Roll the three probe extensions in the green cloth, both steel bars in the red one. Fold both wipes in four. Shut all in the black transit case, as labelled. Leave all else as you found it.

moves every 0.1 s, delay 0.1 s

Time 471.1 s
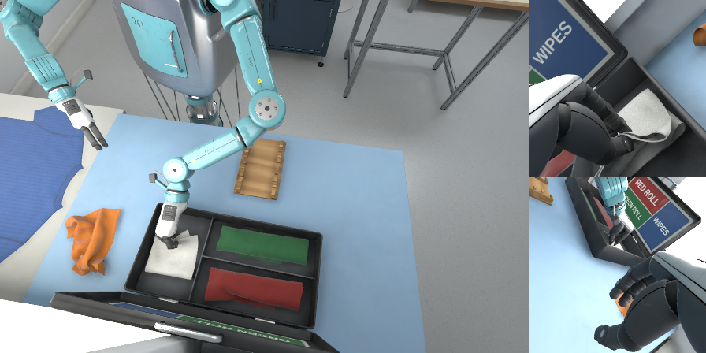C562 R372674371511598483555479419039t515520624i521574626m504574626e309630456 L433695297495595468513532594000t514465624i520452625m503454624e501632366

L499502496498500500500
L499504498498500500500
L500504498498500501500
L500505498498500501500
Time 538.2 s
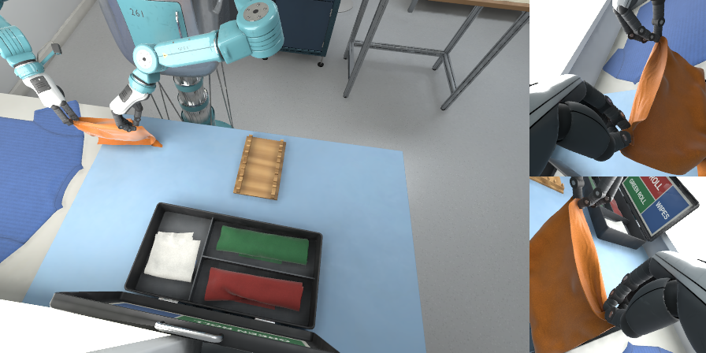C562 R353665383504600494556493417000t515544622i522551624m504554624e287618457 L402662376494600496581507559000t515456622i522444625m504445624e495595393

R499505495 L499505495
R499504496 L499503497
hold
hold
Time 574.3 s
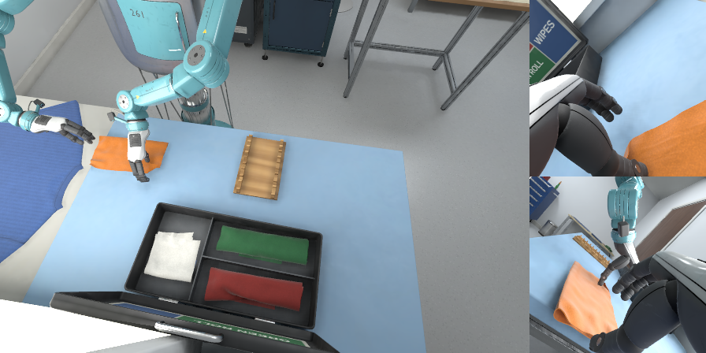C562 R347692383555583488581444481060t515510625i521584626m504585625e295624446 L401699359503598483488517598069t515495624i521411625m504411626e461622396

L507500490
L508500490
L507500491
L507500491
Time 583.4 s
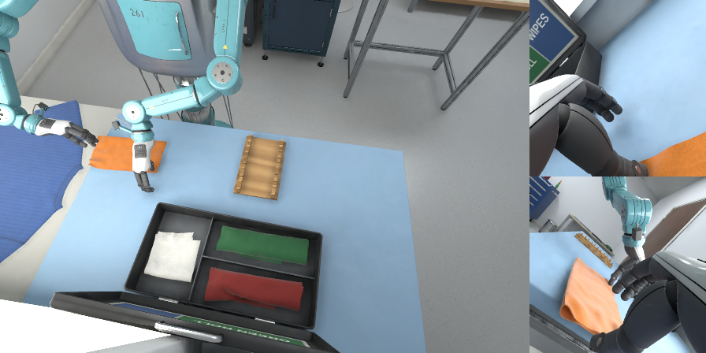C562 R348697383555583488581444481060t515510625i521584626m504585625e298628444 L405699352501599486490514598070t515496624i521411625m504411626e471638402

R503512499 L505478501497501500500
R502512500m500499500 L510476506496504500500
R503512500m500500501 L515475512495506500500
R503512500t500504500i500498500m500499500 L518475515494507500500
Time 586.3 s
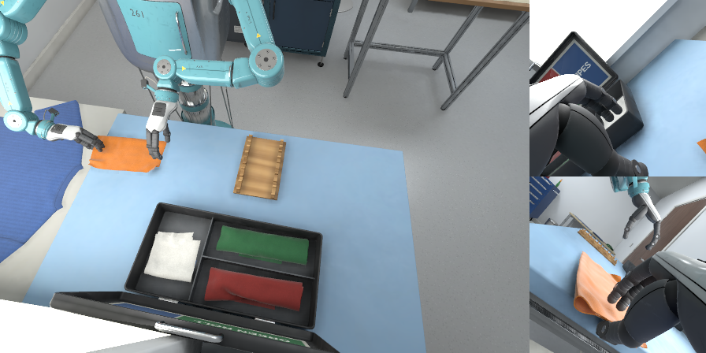C562 R352702383555583488581444481023t515527625i521564625m504565625e301631443 L422672364495594466513534593070t515495624i521411625m504411626e501627402

Rt500505499i500497499
Rt500501500i500498500m500498500
R500500500t500504500i500496500m500495500
hold
Rt500504500i500496500m500495500
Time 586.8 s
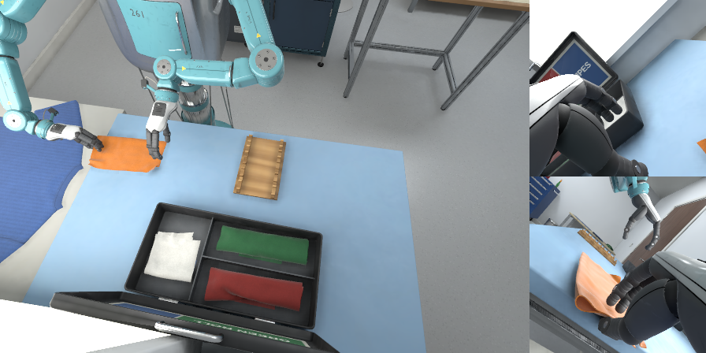C562 R352702383555583488581444481014t516532624i521560625m504561625e301631443 L422672364495594466513534593070t515495624i521411625m504411626e501627402

Rt500504500i500496500m500495500
Rt499504500i500496500m500495500
Rt499504500i500495500m500495500
Rt500505500i500495500m500495500
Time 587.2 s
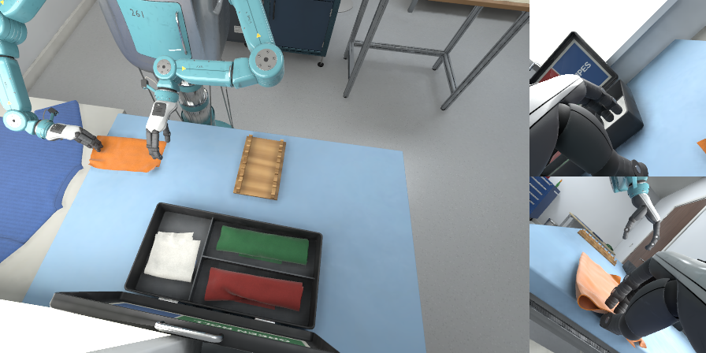C562 R352702383555583488581444481004t515536624i521556625m504555625e301631443 L422672364495594466513534593070t515495624i521411625m504411626e501627402

Rt500505500i500495500m500495500
Rt500506499i500494499m500494499
Rt500507499i500493498
Rt501511497i499492498m500496498
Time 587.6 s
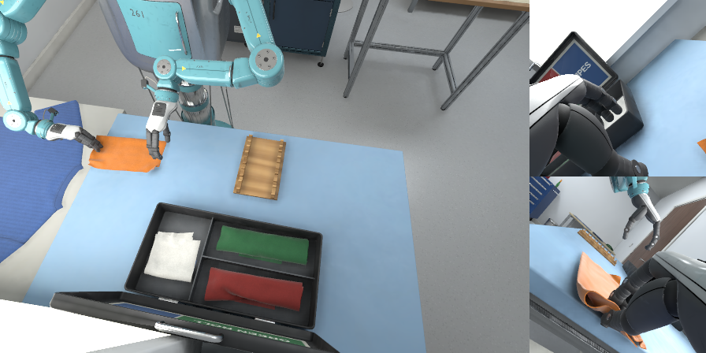C562 R352702383555583488581444481000t515537625i521553626m504551626e300631443 L422672364495594466513534593070t515495624i521411625m504411626e501627402

Rt502519493i498488495m500494496
Rt503525490i498484493m501491495
hold
Rt503526490
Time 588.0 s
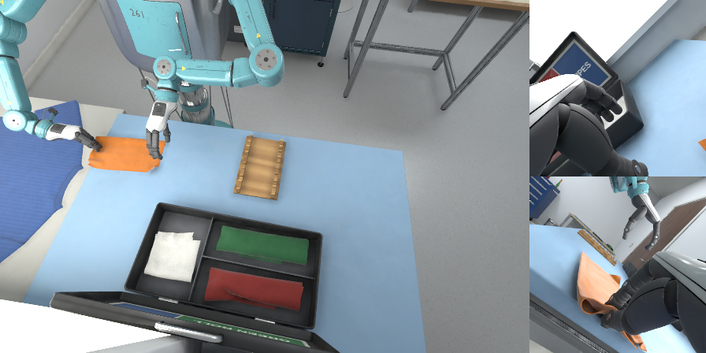C562 R352702383555583488581444481000t515537626i521550625m504551626e300631443 L422672364495594466513534593070t515495624i521411625m504411626e501627402

hold
hold
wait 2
R501498500 L504499501499501500500
R501495500 L510498502499502500500
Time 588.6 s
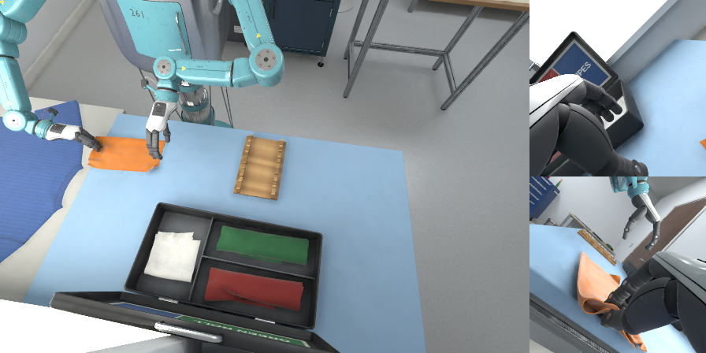C562 R352702383555583488581444481000t515538625i522551626m505551626e300631443 L422672364495594466513534593070t515495624i521411625m504411626e501627402

R502491499 L516497503499502500500
R503487499 L521496504499503500500e525491509
R504485499 L526496506498504500500e530488512
R505484500 L529495506498504501500e534487516
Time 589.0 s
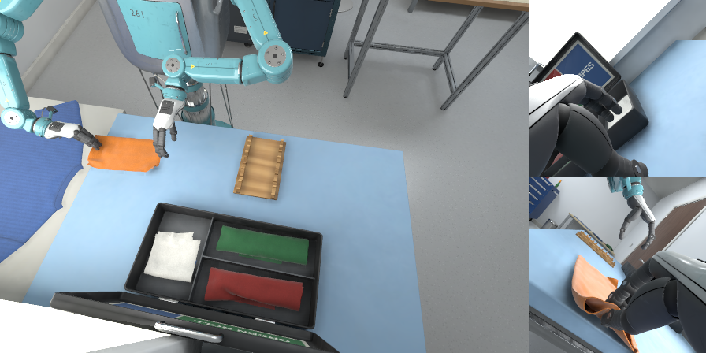C562 R353697382555583488581444481000t515538625i522551626m505551626e298628444 L429670365494593465517536592070t515495624i521411625m504411626e511623406

R505483500 L530495506498504501500
R506483499499501500500 L530494506498505500500
R507484498 L530495507498505500500
R508484498500502501500 L530495507498504501500
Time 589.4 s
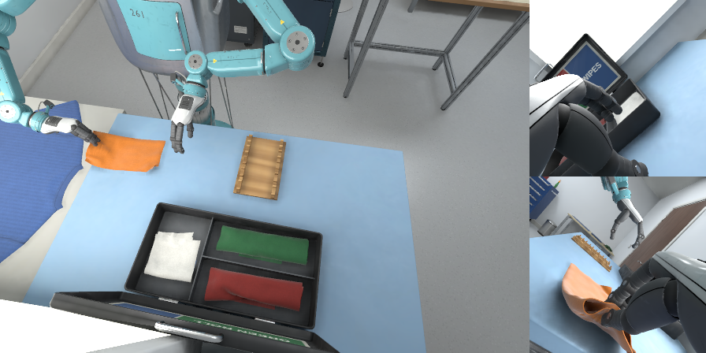C562 R356691382554583487581444481000t515538625i522551626m505551626e295624445 L442668368491592462523539589070t515495624i521411625m504411626e526618415

R508486499 L528495506498504501500
R507487499 L524496505498504500500
R505491499500501500500 L517497504
R503494499 L512498502499501500500
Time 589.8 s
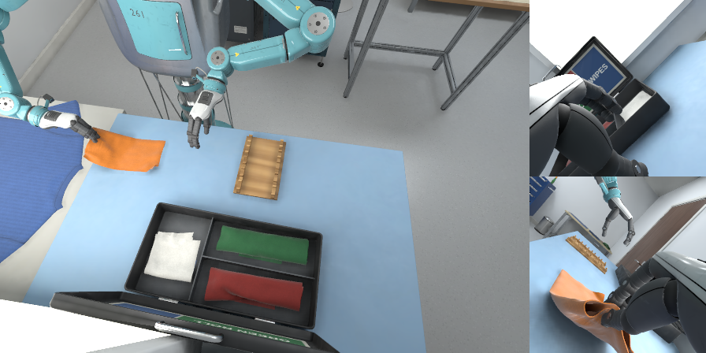C562 R359685381553584486581445479000t515538625i522551626m505551626e293620446 L453666370488591460527542587070t515495624i521411625m504411626e536613426

R501497500
L502500500
hold
hold
hold
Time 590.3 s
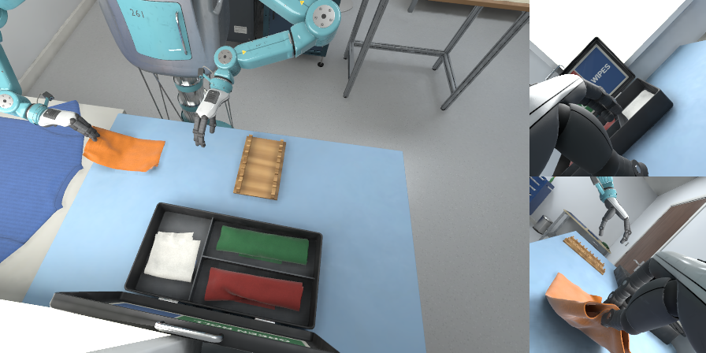C562 R359683381553584486581445479000t515538625i522551626m505551626e293620446 L456665371487590459528543586070t515495624i521411625m504411626e538612428

hold
R502497500
R505493499500501501500
R508488498501502501500
R510484498501502500500
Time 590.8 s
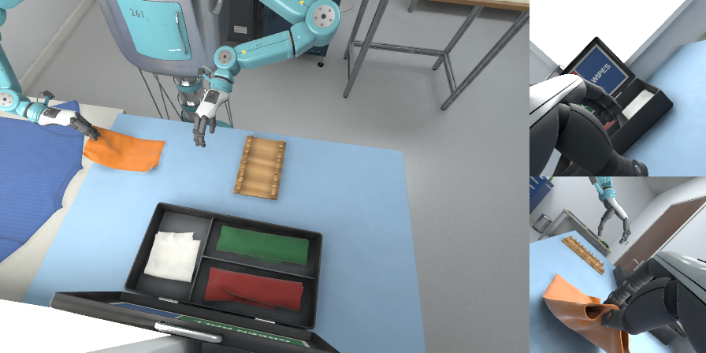C562 R361681381552584486581446477000t515538625i522551626m505551626e292618446 L456665371487590459528543586070t515495624i521411625m504411626e537612428

R512481498500503500500
R513479498500503501500
R514478497500503501500
R515477497500503500500
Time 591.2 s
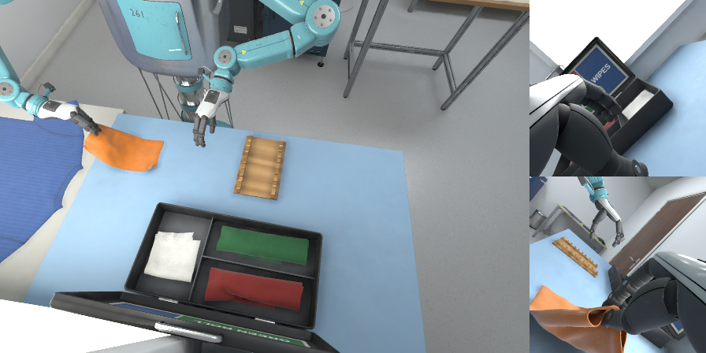C562 R367672380551585484580447474000t514538625i522551626m505551626e291614446 L456665371487590459528543586070t515495624i521411625m504411626e537612427

R515478497500503500500
R515478497500504500500
R515478496500506500500
R515478496500508501500
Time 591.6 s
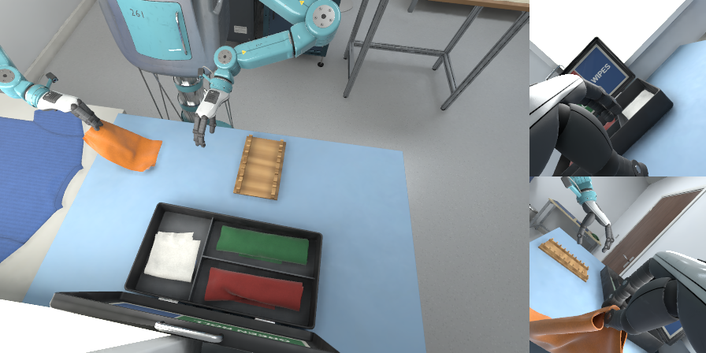C562 R373663378549585480579447468000t514538625i522550626m505551626e290608445 L456665371487590459528543586070t515495624i521411625m504411626e537612427

R515478496501509501500
R516478496501509501500
R516479496500509501500
R515479495500510501500
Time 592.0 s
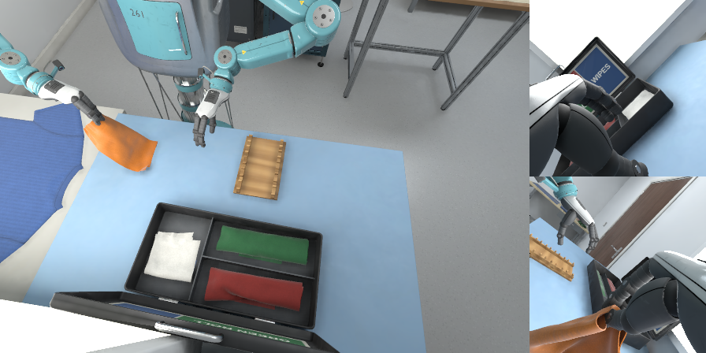C562 R380653376545586475575449458000t514538625i522550626m505551626e291599442 L456665371487590459528543586070t515495624i521411625m504411626e537612427

R513478494501510501500
R511477494501510501500
R507481494500512501500
R503486495500513500500
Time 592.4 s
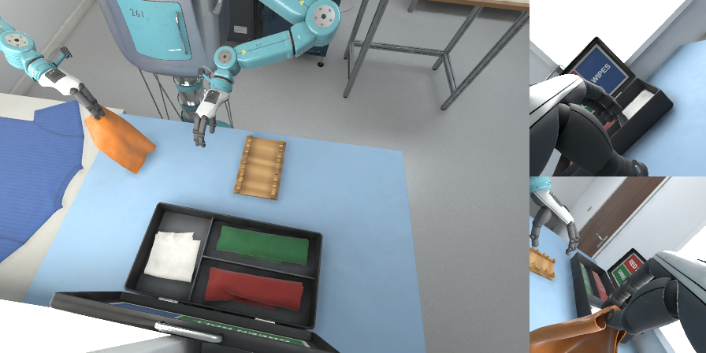C562 R384644373539587469567450445000t514538625i522550626m505551626e295586438 L456666371487590459528543586070t515495624i521411625m504411626e537612427

R501489496500514500500
R501490496501514500500
R501490496501514501500
R500491496500514501500
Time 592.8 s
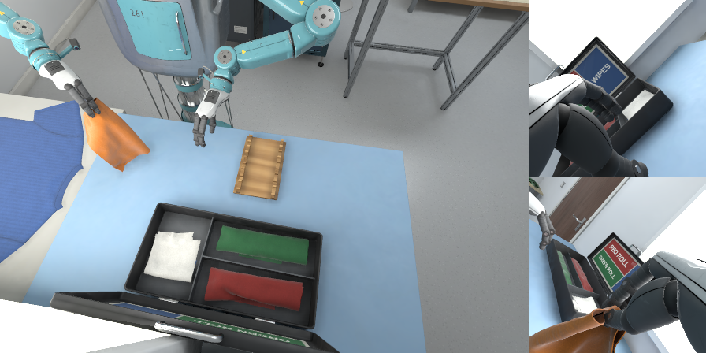C562 R384640371532587462555451432000t514538625i522550626m505551626e298578436 L455666371487590459528543586070t515495624i521411625m504411626e537612427

R498491495500514500500e507493495
R498490495500514500500e507493495
R498491495501514500500e507495494
R498491495501514501500e508498493
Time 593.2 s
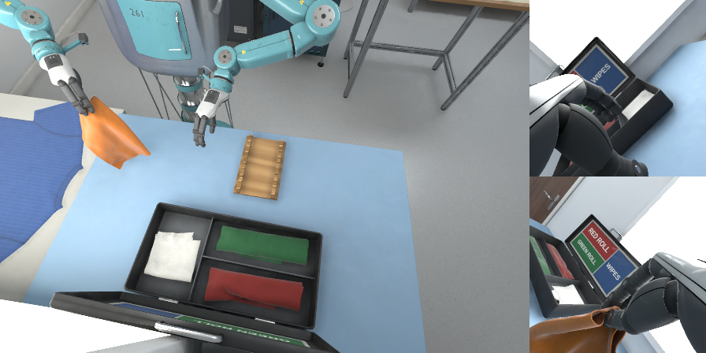C562 R383636369523587457539451422000t514538625i522550626m505551626e301575433 L455666371487591459528543586070t515495624i521411625m504411626e537612427

R497491495500514501500
R497491495500514500500
R498489494500514500500
R498490494500514500500
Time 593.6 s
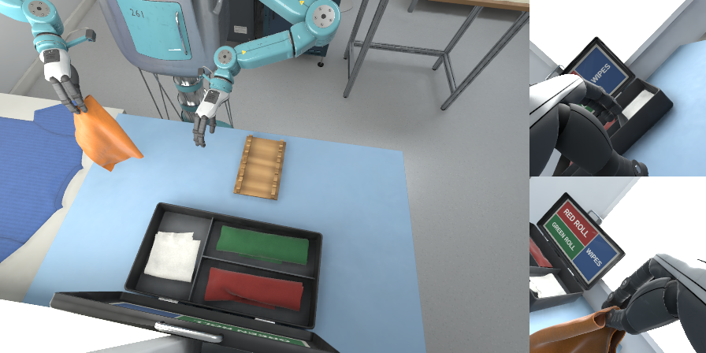C562 R381632366513588454522452415000t514538625i522550626m505551626e305572430 L455665371487590459528543586070t515495624i521411625m504411626e537612427

R498490494500514500500
R497491494501514501500e518487491
R498490494501514501500e519487491
R498490494500514500500e518490492
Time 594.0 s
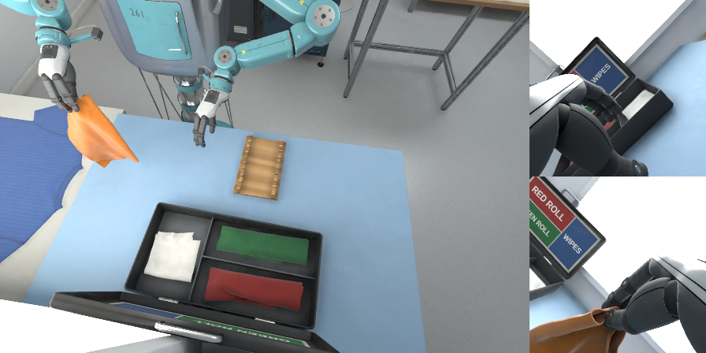C562 R380628364503588453504453412000t514538625i522550626m505551626e312568426 L456665371487590459528543586070t515495624i521411625m504411626e537612427

R498491495500513500500e516492493
R498492495500511500500e514493494
R499495497500508500500
R499497498500506500500
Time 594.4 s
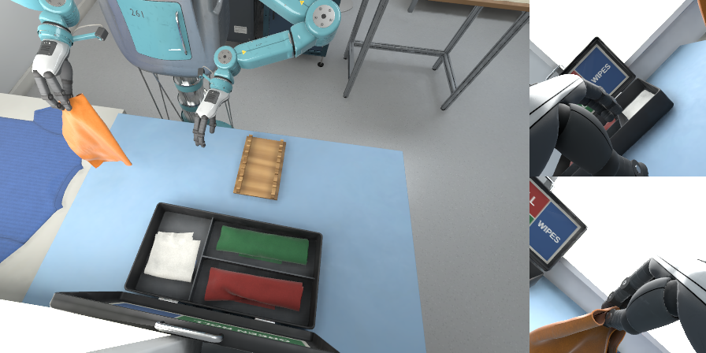C562 R379624362495588453490453412000t514538625i522550626m505551626e318565424 L456665371487590459528543586070t515495624i521411625m504411626e537612427

hold
R499499499
hold
hold
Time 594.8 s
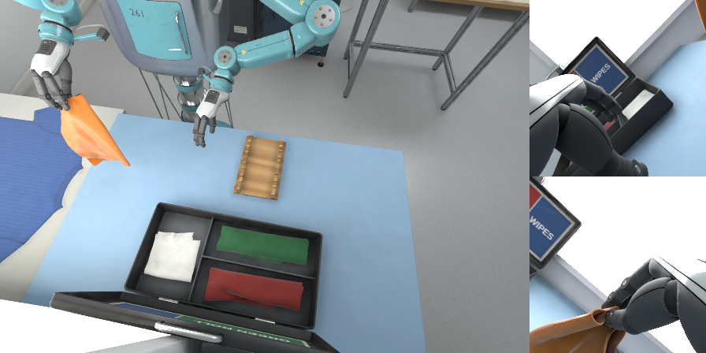C562 R378624361494588453488453413000t514538625i522550626m505551626e319565423 L455666371487591459528543586070t515495624i521411625m504411626e537612427

hold
hold
hold
hold
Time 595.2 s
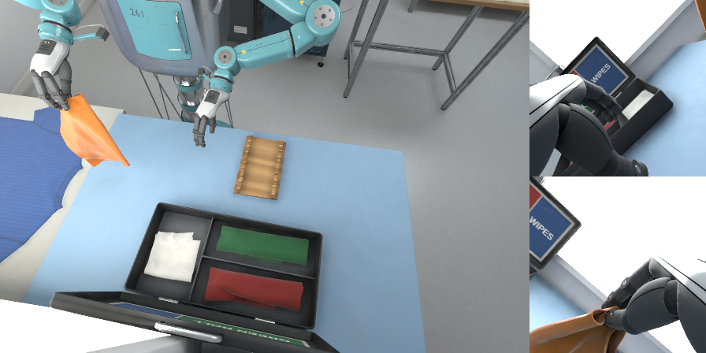C562 R378624361494588453488453413000t514538625i522550626m505551626e319565423 L456665371487590459528543586070t515495624i521411625m504411626e537612427

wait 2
B501503501
B504510505
B507519511
B510529516
B513538521
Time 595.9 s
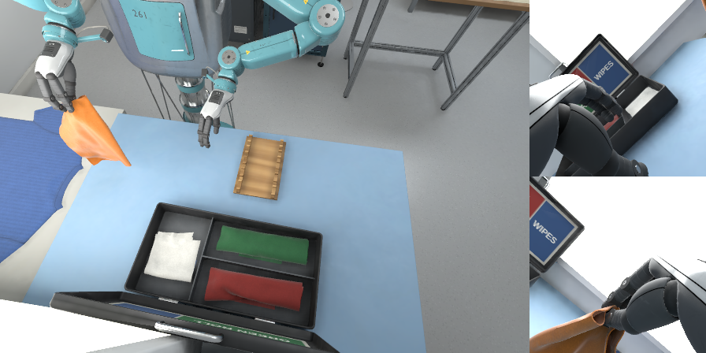C562 R386624358495588453490453412000t514538625i522550626m505551626e328565417 L463665369489590459526543587070t515495624i521411625m504411626e547612427

B515545525
B517551528
B519556531
B520559533
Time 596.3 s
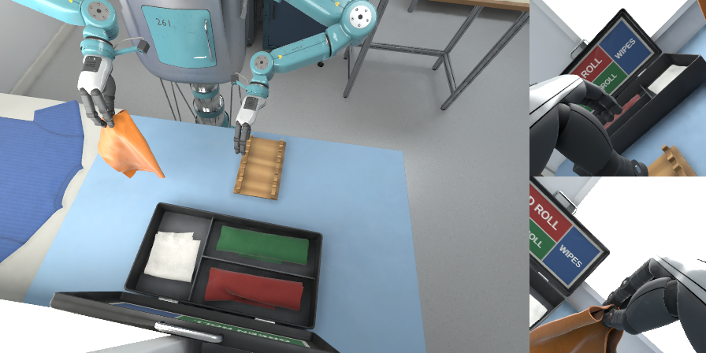C562 R417624346499588453497453412000t514538625i522550626m505551626e356565399 L493665363492590458519543589070t515495624i521411625m504411626e572612429

B521561534
B521562534
B521562534
B520559532
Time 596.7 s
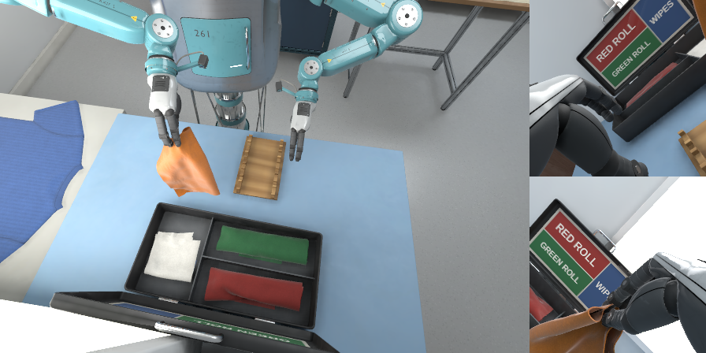C562 R458624334504588453506453412000t514538625i522550626m505551626e392565380 L532666359496591458509543590070t515495624i521411625m504411626e604612433

B518555530
B516549527
B514542524
B512535520
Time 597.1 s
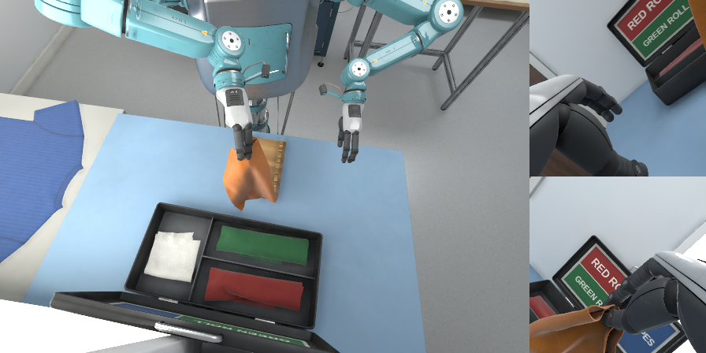C562 R495624328508588454514453413000t514538625i522550626m505551626e422565369 L566666360500590457501543590070t515495624i521411625m504411626e629612439

B510527515
B507518510
B503508505
hold
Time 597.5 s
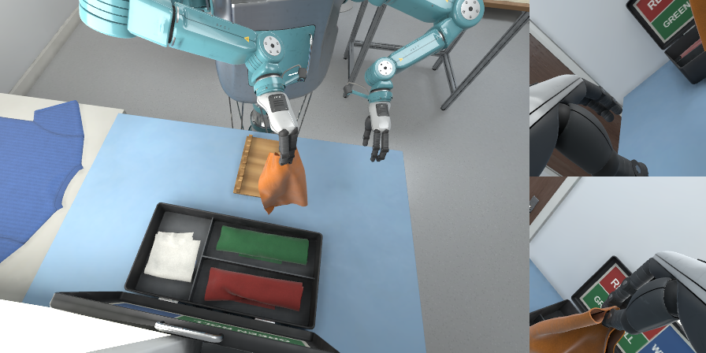C562 R512624326510588454518453414000t514538625i522550626m505551626e435565365 L581666361502591458497543590070t515495624i521411625m504411626e639612442

hold
hold
hold
hold
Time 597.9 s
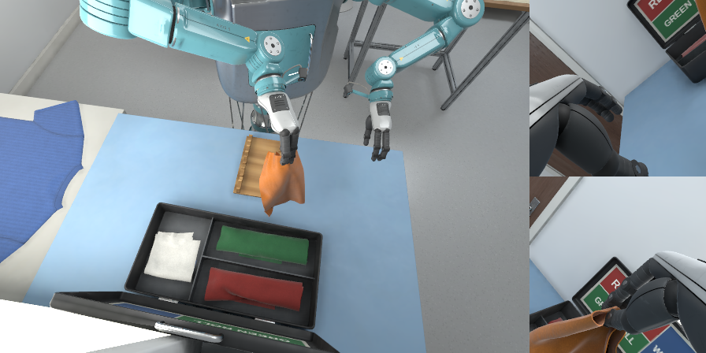C562 R511624326510588454518453414000t514538625i522550626m505551626e434565365 L580665361502590457497543590070t515495624i521411625m504411626e638612442

hold
hold
hold
hold
